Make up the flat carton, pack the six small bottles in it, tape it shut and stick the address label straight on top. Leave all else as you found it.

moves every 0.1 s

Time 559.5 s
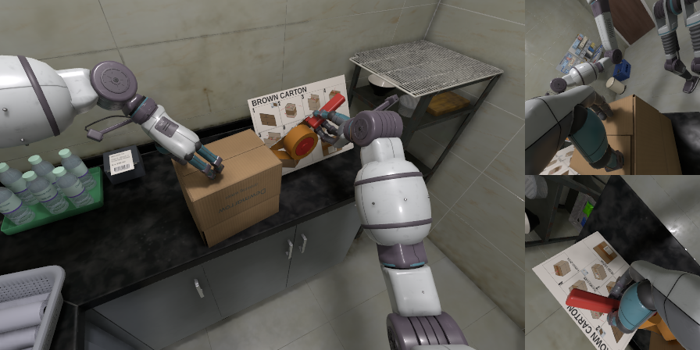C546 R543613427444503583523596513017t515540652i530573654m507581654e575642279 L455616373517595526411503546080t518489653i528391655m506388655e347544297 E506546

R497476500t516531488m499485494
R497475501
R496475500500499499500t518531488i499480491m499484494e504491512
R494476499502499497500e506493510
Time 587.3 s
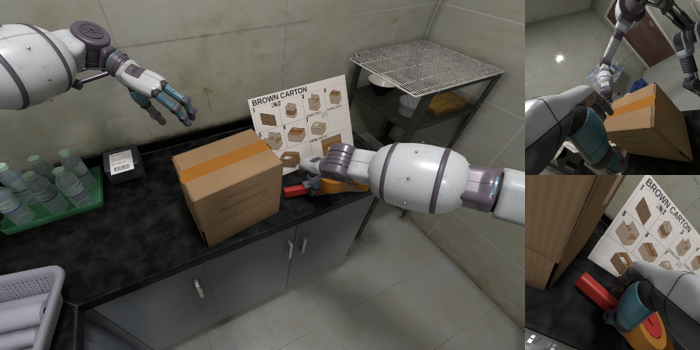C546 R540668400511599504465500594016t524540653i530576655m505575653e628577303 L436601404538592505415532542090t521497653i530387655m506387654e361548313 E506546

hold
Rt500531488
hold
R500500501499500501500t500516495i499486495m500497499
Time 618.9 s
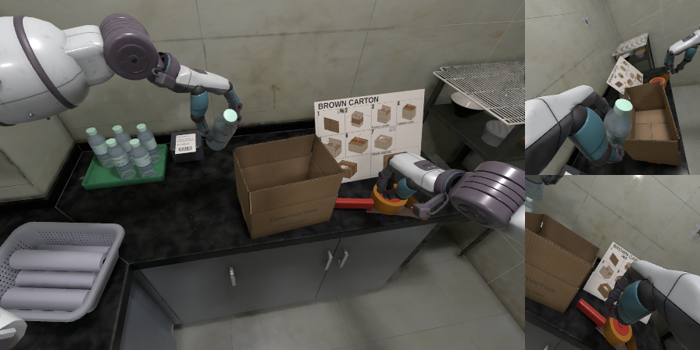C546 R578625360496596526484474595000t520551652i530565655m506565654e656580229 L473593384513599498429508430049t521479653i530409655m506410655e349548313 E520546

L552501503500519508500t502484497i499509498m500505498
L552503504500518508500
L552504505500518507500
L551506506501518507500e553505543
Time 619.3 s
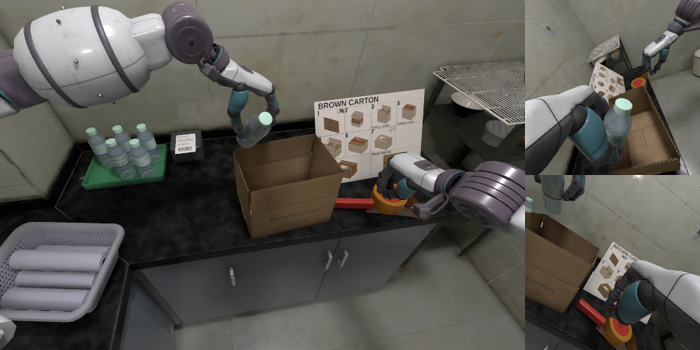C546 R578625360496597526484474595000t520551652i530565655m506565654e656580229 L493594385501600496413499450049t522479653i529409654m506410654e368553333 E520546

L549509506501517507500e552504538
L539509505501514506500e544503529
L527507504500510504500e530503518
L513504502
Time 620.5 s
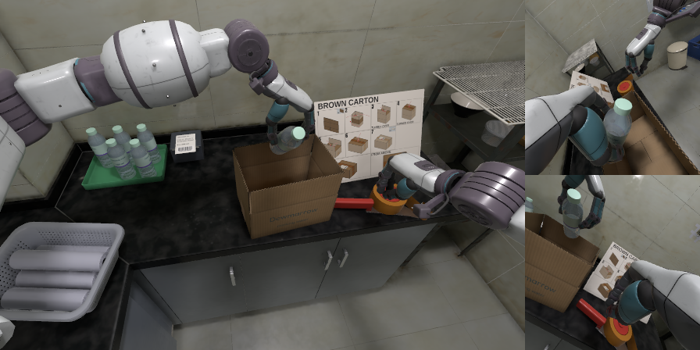C546 R578625360496596526484474595000t520551652i530565655m506565654e656580229 L516606389494600498404494473049t522479653i529409654m506410654e388559346 E520546

L520548503502501492500e504525497
L520549503502501492500e505525497
L517549502503500493500e505525496
L514551501502500494500e505527496
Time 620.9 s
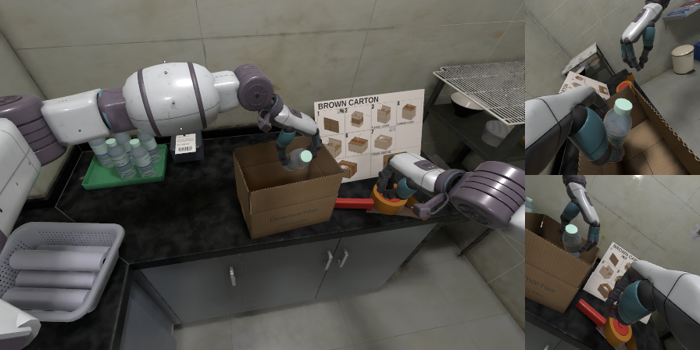C546 R578625360496596526484474595000t520551652i530565655m506565654e656580229 L524626390504600501404504473049t522479653i529409654m506410654e390569345 E520546

L508551500e505525495
L504551501501500498500e505523495
L501547500e504519495
L500543500e504517496
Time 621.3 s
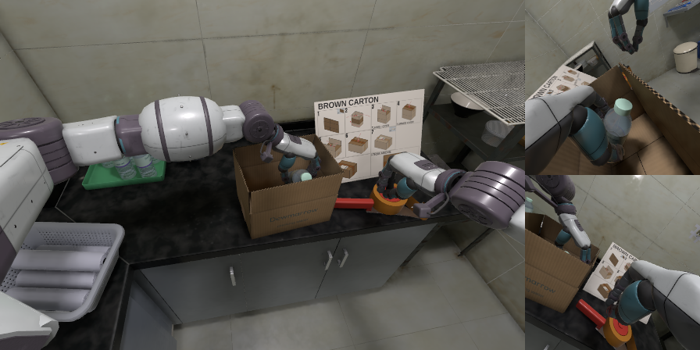C546 R578625360496596526484474595000t520551652i530565655m506565654e656580229 L526646390507600501404507474049t522479653i529409654m506410654e393579343 E520546

L500534499e503515497
L500526500e503512497
L500524499e503510497
L499524500e504509498
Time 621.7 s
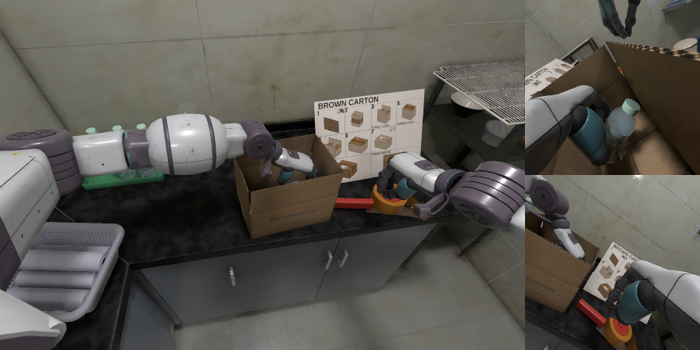C546 R578625360496596526484474595000t520551652i530565655m506565654e656580229 L526657390507600502404507474049t522479653i529409654m506410654e394583342 E520546

L499524500t499485498e503509498
L499518500
L500507502
hold
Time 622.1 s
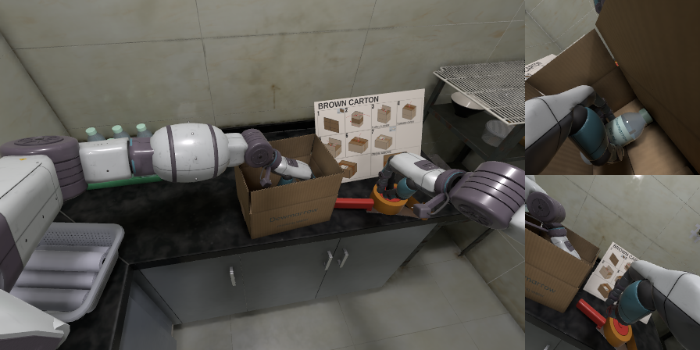C546 R578625360496596526484474595000t520551652i530565655m506565654e656580229 L526665390507600502404507474050t521479653i529410654m506409654e395586341 E520546

hold
hold
hold
L500501500t500492499i500504499m500503499
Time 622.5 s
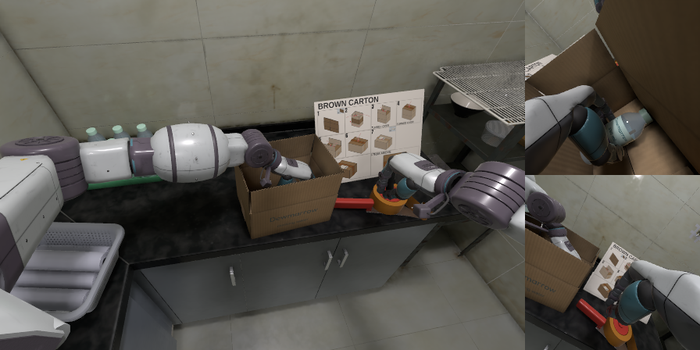C546 R578625360496596526484474595000t520551652i530565655m506565654e656580229 L526665390507600502404507473050t521479653i529410654m506409654e395586341 E520546

Lt500499500i500500501m500501500
Lt500501500i500499500m500499500
hold
Lt500501500i500499500m500499500
Lt500501500i500499500m500499500
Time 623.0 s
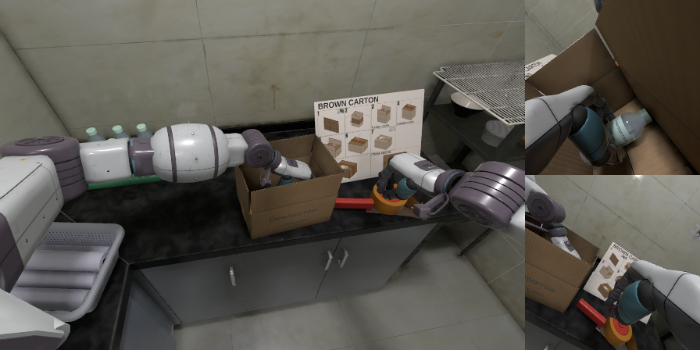C546 R578625360496596526484474595000t520551652i530565655m506565654e656580229 L526665390507600502404507474053t521481653i529408654m505408654e395586341 E520546

Lt500504500i500494500m500494500
L501500500t501504500i500494500m500493500
hold
Lt501501500
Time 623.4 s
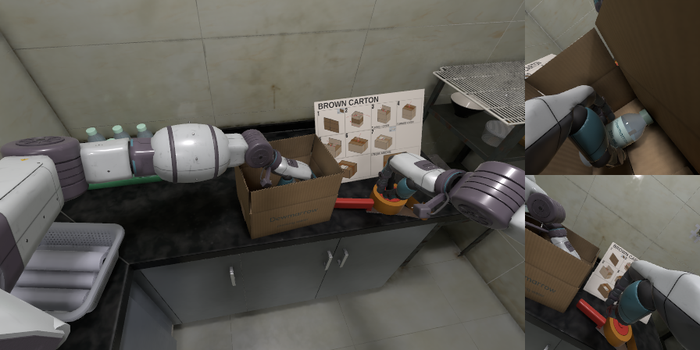C546 R578625360496596526484474595000t520551652i530565655m506565654e656580229 L526665390507600502404507474063t521485653i529403655m505402654e396587341 E520546

Lt500499500
Li501499500
hold
Lt500499500
hold
L500498500
L500490500t500499500
L500479500
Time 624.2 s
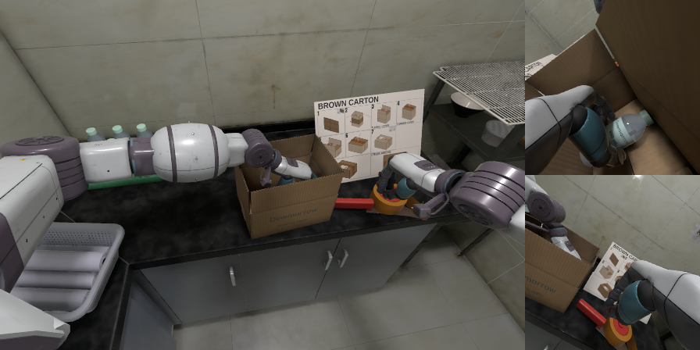C546 R578625360496596526484474595000t520551652i530565655m506565654e656580229 L526665390507600502404507474064t521485653i530401655m505400654e395586341 E520546

L500463500
L498452500t500499500
L496443499e490474505
L495442498499500501500t500499500e490472505
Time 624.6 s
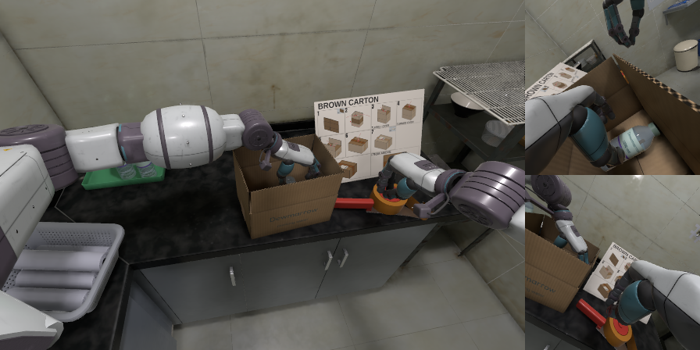C546 R578625360496596526484474595000t520551652i530565655m506565654e656580229 L526649390507600502404507473063t521484653i530401655m505400654e392579342 E520546

L492442497e490472504
L490442497499500502500e490474502
L488443498e490474501
L486446499499498501500
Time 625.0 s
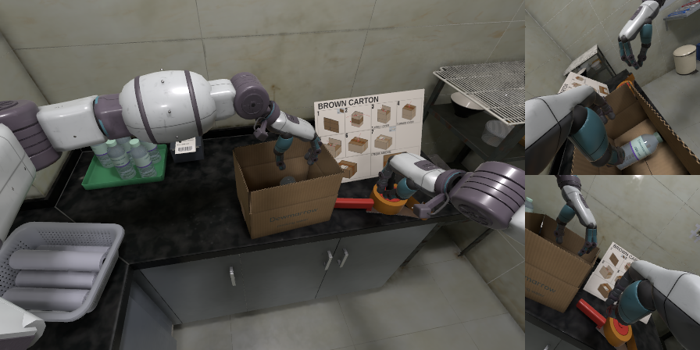C546 R578625360496596526484474595000t520551652i530565655m506565654e656580229 L522623389505600502404506473063t521484653i530401655m505400654e387568343 E520546

L477457503498494499500
L465469506498490497500
L454481511498486495500
L447489513498483493500
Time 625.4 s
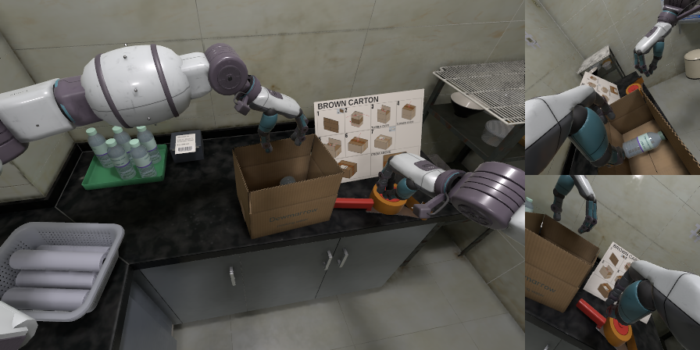C546 R578625360496596526484474595000t520551652i530565655m506565654e656580229 L510609391509600501408509461063t521484653i530401655m505400654e376562337 E520546

L444492514498482492500e454488465
L445492514498481492500e456485463
L446495513499481492500
L446498513499481492500
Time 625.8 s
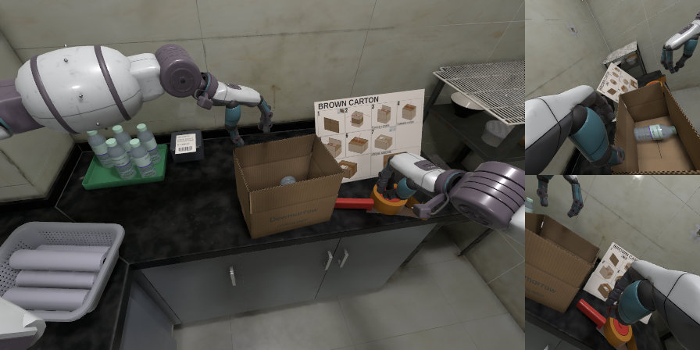C546 R578625360496596526484473595000t520551652i530565655m506565654e656580229 L488606397519598503423517439063t521484653i530401655m505400654e358557323 E520546

L445503512498482492500
L444505513498482492500
L444507512498481492500
L445508511499481493500
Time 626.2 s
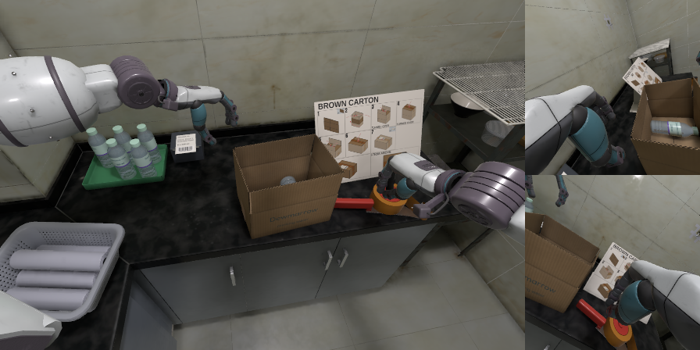C546 R578625360496596526484474595000t520551652i530565655m506565654e656580229 L467608402529595506443523421063t521484653i530401655m505400654e346552307 E520546

L445507510499481493500
L445507510499481492500
L445508510499481492500
L445509510499482493500
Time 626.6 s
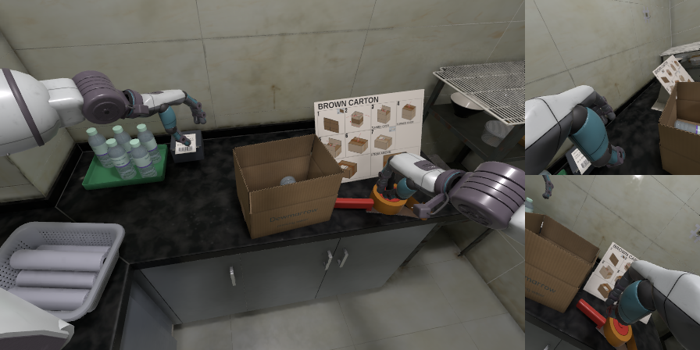C546 R578625360496596526484474595000t520551652i530565655m506565654e656580229 L445610406537592514469526409063t521484653i530401655m505400654e338546294 E520546

L445508510498482493500
L445507509498481492500
L445507508499481492500e491488478
L445508507499481493500e491492477
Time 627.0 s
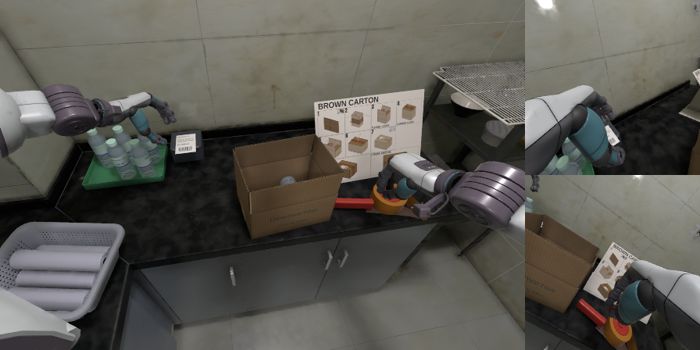C546 R578625360496596526484474595000t520551652i530565655m506565654e656580229 L423613410542588522496526404063t521484653i530401655m505400654e333539284 E520546

L445507508499481492500e493495480
L445508508498481492500e495494484
L445509507498481493500
L446508507498481493500
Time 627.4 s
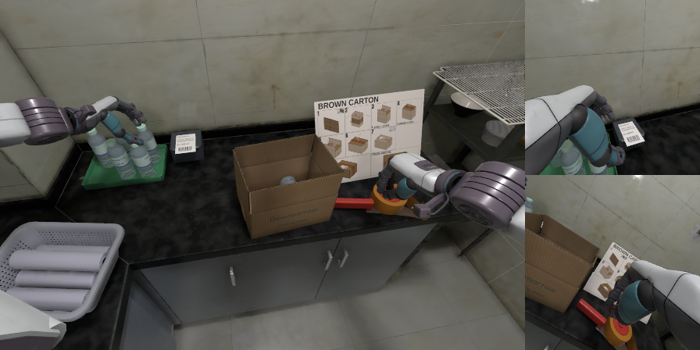C546 R578625360496596526484474595000t520551652i530565655m506565654e656580229 L401616413545584531523523405063t521484653i530401655m505400654e331537277 E520546

L446506507499481493500
L446507506499481492500
L445508505499481492500
L445508505498480492500
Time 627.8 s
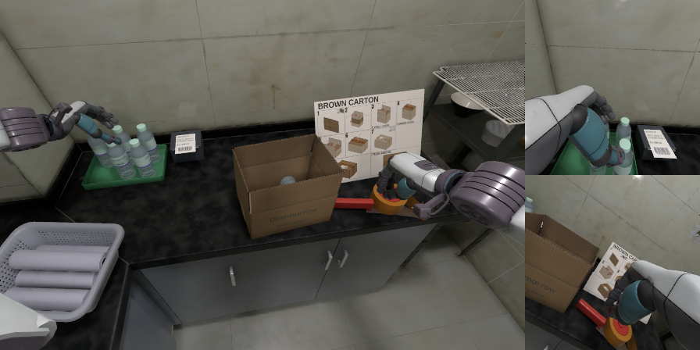C546 R578625360496596526484474595000t520551652i530565655m506565654e656580229 L379619416544579541549517415063t521484653i530401655m505400654e330536272 E520546

L445508505498480493500
L447509505498481493500
L447513505499482493500
L448518505499482493500
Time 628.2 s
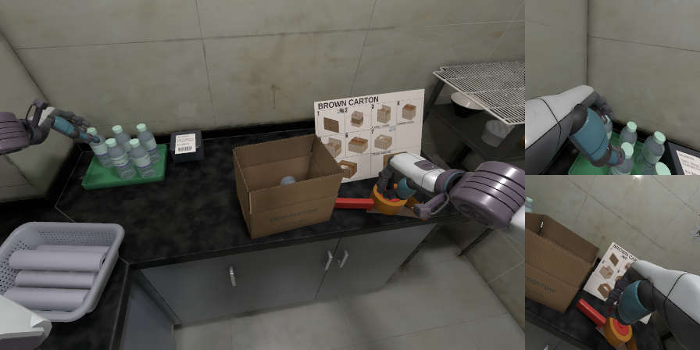C546 R578625360496596526484474595000t520551652i530565655m506565654e656580229 L357622418541576551571509430063t521484653i530401655m505400654e329536271 E520546

L451525505499482494500
L457531506499483494500
L472536512499487496500
L487537517499492497500
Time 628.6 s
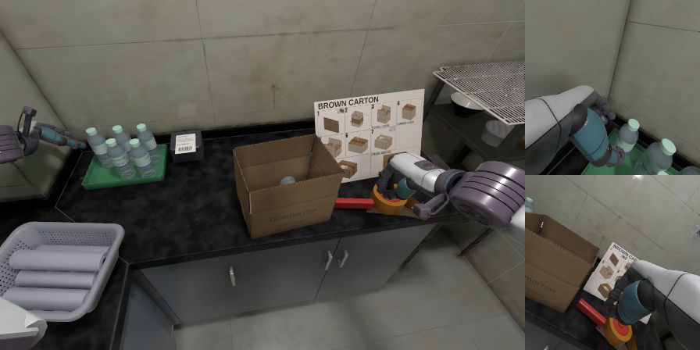C546 R578625360496596526484474595000t520551652i530565655m506565654e656580229 L339633421535573558585501447063t521484653i530401655m505400654e331540276 E520546

L501531520499496499500
L506523516
L507512509
Ri500498499 L503504502
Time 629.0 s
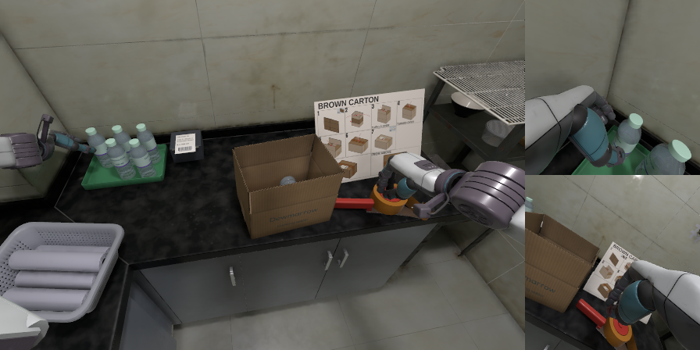C546 R578625359496597526484474595000t520551652i530565655m506565654e656580229 L340643427535573559587499450063t521484653i530401655m505400654e334544285 E520546

hold
hold
hold
Ri500498500
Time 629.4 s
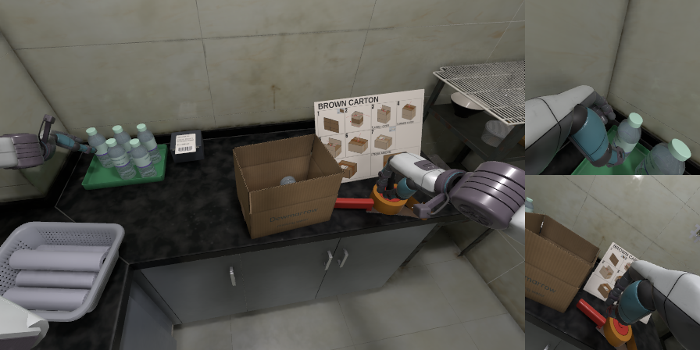C546 R578625360496596526484474595000t520551652i530566654m506565654e656580229 L340643427534573559587500450063t521484653i530401655m505400654e334544285 E520546

hold
L501500501
Ri500497499
hold
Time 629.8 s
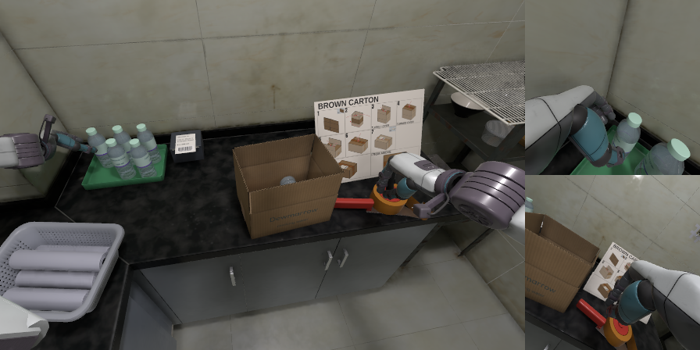C546 R578625360496596526484474595000t520551652i531565655m506565654e656580229 L340643427534573559587500450063t521484653i530401655m505400654e334545286 E520546

hold
L504509507t500502500i500498500m500498500
L508518515t500505500i500494500m500495500
L511525520t500506500m500495500
L511523521t500504500
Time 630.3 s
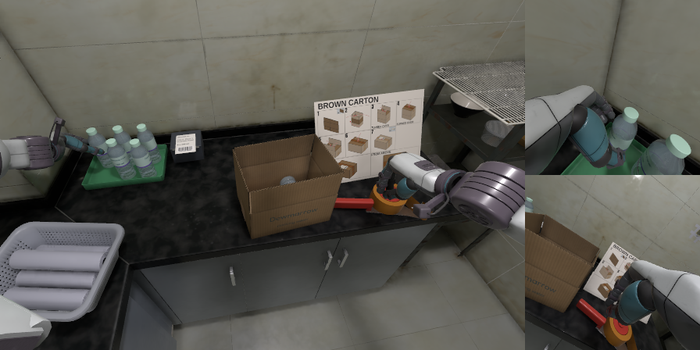C546 R578625360496596526484474595000t520551652i531565655m506565654e656580229 L343649432534573559587500450071t521487653i530396655m505396654e337548292 E520546

L509518516
L506511509
L502505503
hold
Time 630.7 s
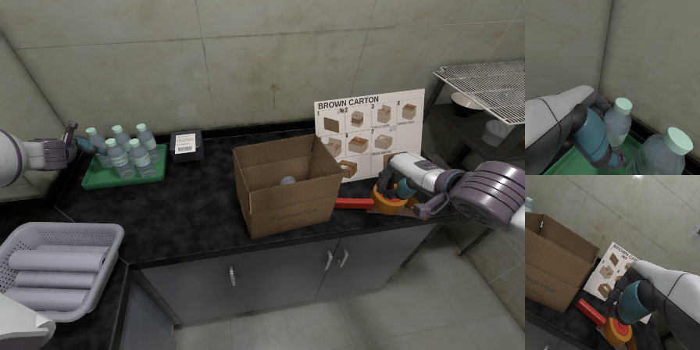C546 R578625359496596526484474595000t520551652i531565655m506565654e656580229 L345654436534573559587500450074t521489653i530395655m505395654e340551297 E520546

hold
hold
Lt500498500i500502500m500502500
Lt500495500i500505500m500505500
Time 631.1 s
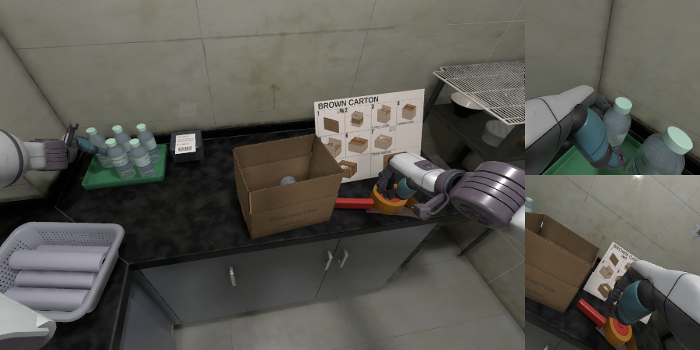C546 R578625360496596526484474595000t520551652i531565655m506565654e656580229 L346654436534573559587500450073t521489653i530395655m505396654e340551298 E520546

Lt500495500
Lt500495500i500505500m500505500
Lt500496500i500505500m500505500
Lt500496500i500505500m500505500
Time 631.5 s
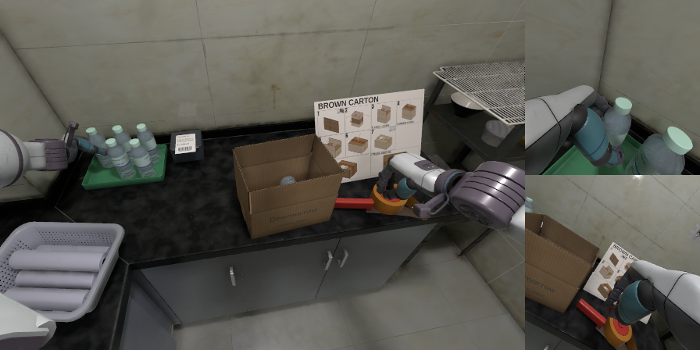C546 R578625360496596526484474595000t520551652i531565655m506565654e656580229 L346654436534573559587500450061t521483653i530402655m505402654e340551298 E520546

Lt500497500i500505500m500505500
Lt500496500i500505500m500505500
Lt500496500i500505500m500505500
Lt500496500i500499500m501500500
Lt500497500i500502500m501500500
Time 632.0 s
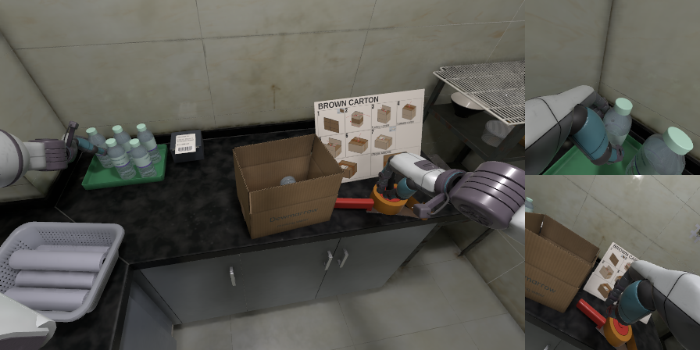C546 R578625360496596526484474595000t520551652i531565655m506565654e656580229 L346654436534573559587500450053t522479654i530406655m506407655e340551298 E520546

Lt500492499i500505499m500502499
Lt501488498i499510499m500505499
Lt501487498
Lt501486498i500511498m500507499
hold
hold
Ri499497499 Lt501485498
hold
L500499500
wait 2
L500490499
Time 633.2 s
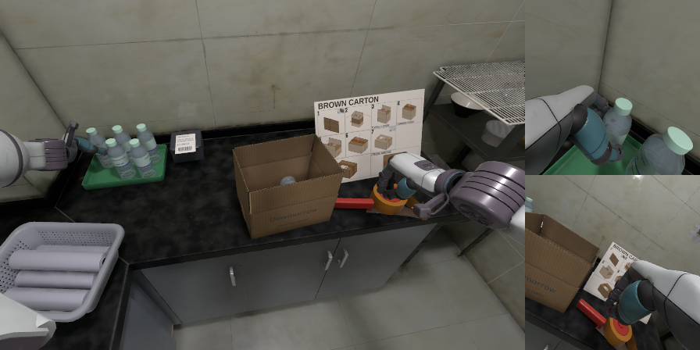C546 R578625360496596526484474595000t520551652i530565655m506565654e656580229 L346654436534573559587500450050t522478653i530408655m506408654e340551298 E520546

L500479499
Ri500498499 L501462499
L503451497500501501500
L506443495500503501500
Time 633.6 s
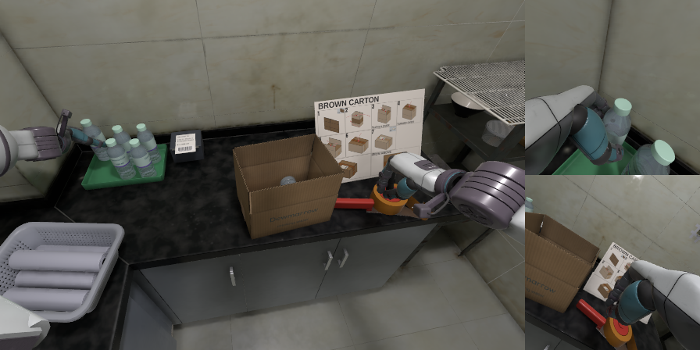C546 R578625359496596526484474595000t520551652i530565655m506565654e656580229 L346642436534573559587500450050t521478653i530408654m506408655e337547292 E520546

L509443492500505502500
Re500499500 L512444491500506502500e489490472
L515445490500507502500
L521448486500510503500
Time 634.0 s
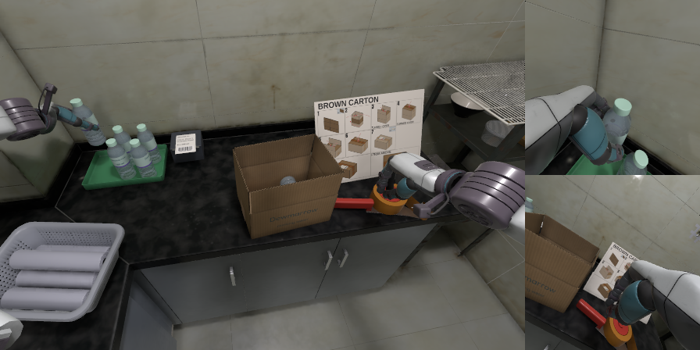C546 R578625360496596526484474595000t520551652i530565655m506565654e656580229 L349624434535574557584502446050t521478653i530408654m506408655e332543282 E520546

L528453481500513505500
L534467477500515506500
L540474476501517506500
L543482475500518507500
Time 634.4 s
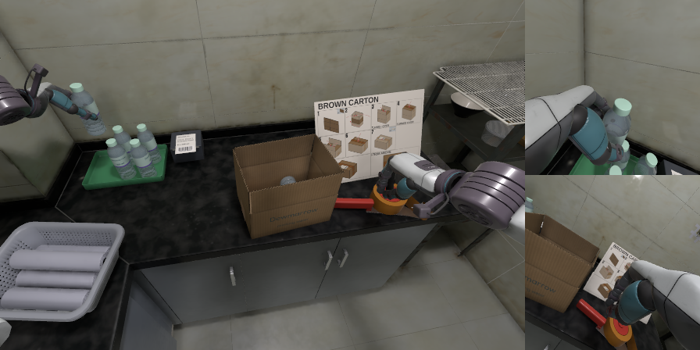C546 R578625360496596526484474595000t520551652i530565655m506565654e656580229 L361607426539577551573508432050t521478653i530409654m506408655e329539272 E520546

L543486476500519507500
L544489476500519507500
L544491477500519507500e498496490
L546493478500519508500
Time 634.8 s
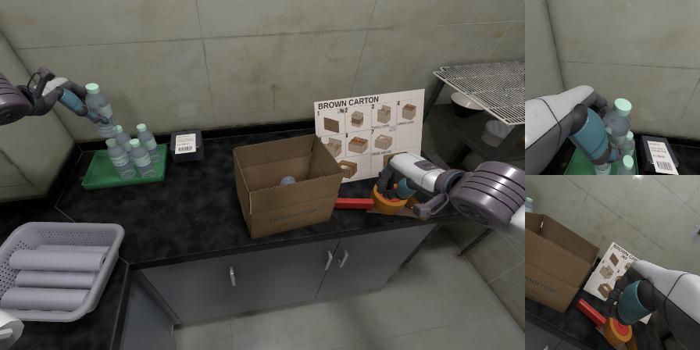C546 R578625360496596526484474595000t520551652i530565655m506565654e656580229 L381601415542582539550516415050t521478653i530409654m506408655e328537266 E520546

L546495479500519507500
L547494480500519507500t503485498i499509499
L547494482499519507500
L547494483499519507500
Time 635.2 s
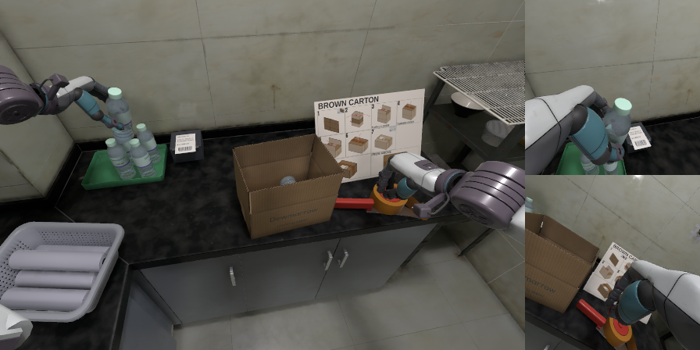C546 R578625359496596526484474595000t520551652i530565655m506565654e656580229 L397599407541586530528519406050t522478654i530408655m506409655e329535267 E520546

L547494484500519507500
L548494483500519507500e503504513
L548495484500519507500
L548494485500519507500
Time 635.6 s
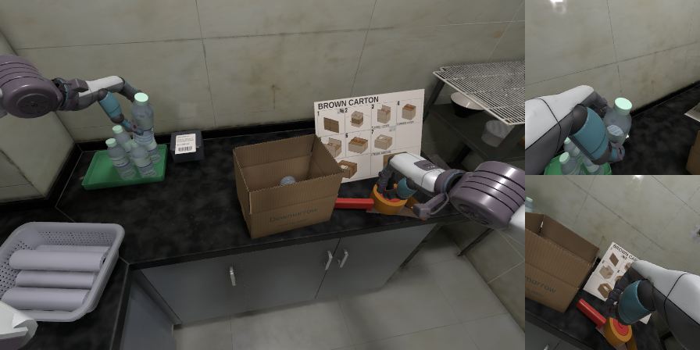C546 R578625360496596526484474595000t520551652i530565655m506565654e656580229 L416598400538590519501521402050t522478654i530408655m506409654e330536272 E520546

L548495486499519508500
L549494488499518508500
L550493490500518507500t500484497
L550494490500519507500
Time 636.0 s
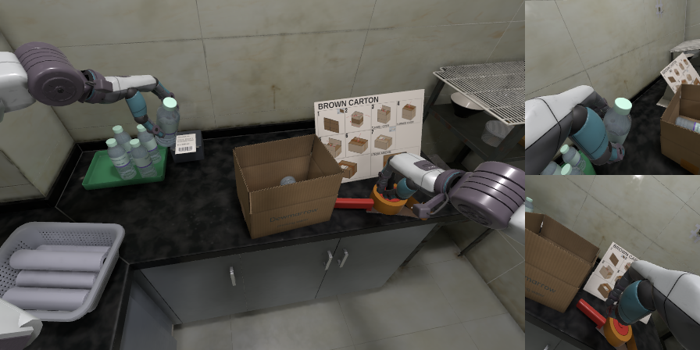C546 R578625360496596526484474595000t520551652i530565655m506565654e656580229 L435596395532594510474519405050t523478654i530408655m506409654e333539282 E520546

L549493490500519507500
Ri500497499 L549494490500518508500
L550493491500518508500
L551494492500518508500
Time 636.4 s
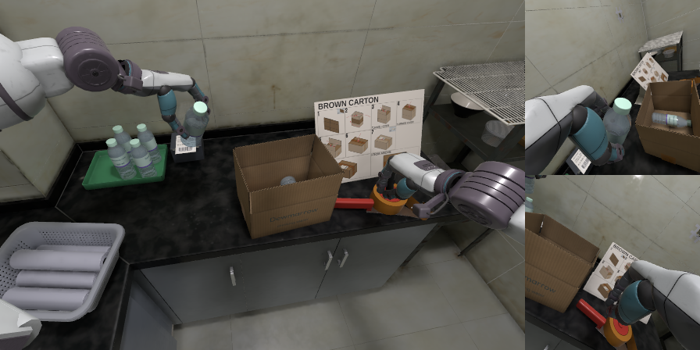C546 R578625360496596526484474595000t520551652i531565655m506565654e656580229 L457594390522598502446514417050t522478653i530408655m506409655e339544297 E520546

L551493493500518507500e526512544
L552494494500518507500e532510547
L552495495500518507500e536509548
L552497496500519508500e541509549
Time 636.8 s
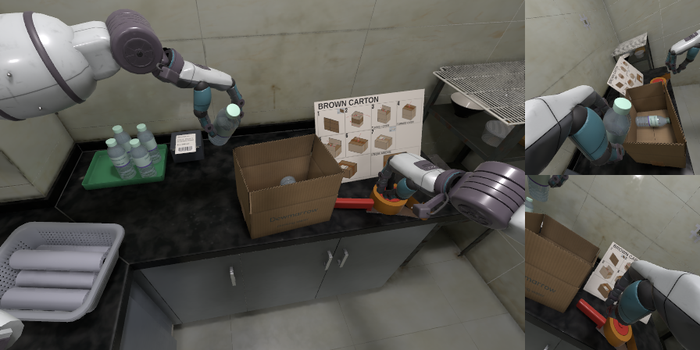C546 R578625360496596526484474595000t520551652i531565655m506565654e656580229 L477592387511599498426507433050t522478653i530408655m506409655e351549316 E520546

L552501497500518508500e543508547
L553501498500518507500e547507546
Rt501503499 L553504498500518507500e549506543
L552509499500518508500e552507541
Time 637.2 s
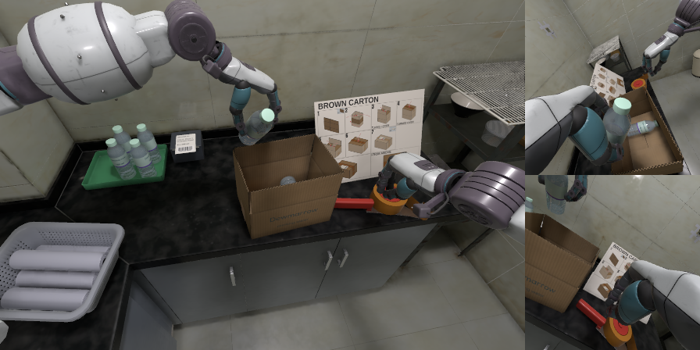C546 R578625360496596526484474595000t520551652i531565655m506565654e656580229 L494593387501600496413499451050t522478653i530408655m506409655e369552334 E520546

L550510500500517507500e552506537
L540511501500513505500e542505527
L528509500501509504500t500485497i500510498
L513502500
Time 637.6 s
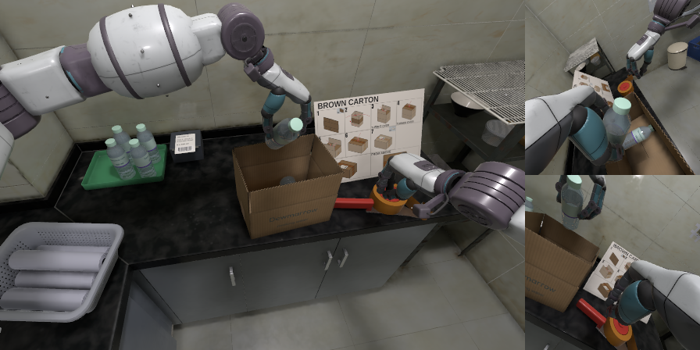C546 R578625360496596526484474595000t520552652i531565655m506565654e655580229 L513598387491599497404490472050t522478653i530408655m506409655e386554345 E520546

hold
L498500500500500499500
L499499500
hold
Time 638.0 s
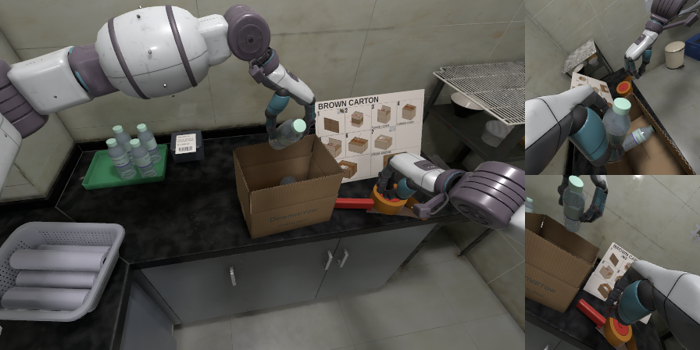C546 R578625360496596526484474595000t520552652i531565655m506565654e656580229 L514598387490599497404490474050t522478653i530408655m506409655e388554346 E520546

L498504499500500501500
L493514498499500504500
L487527496498500507500
L482538495498500509500
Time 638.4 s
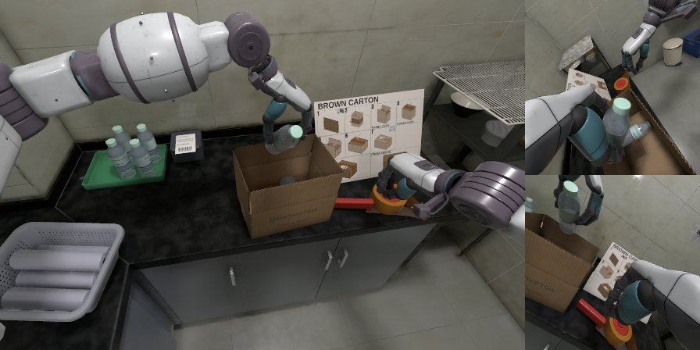C546 R578625360496596526484474595000t520552652i531565655m506565654e656580229 L511604386486599496405485474050t522478653i530408655m506409655e388556346 E520546

L478546494497500510500e496509497
L477548494497500510500e497509497
L479548495497500510500e499510498
L482548495498500509500e501512498
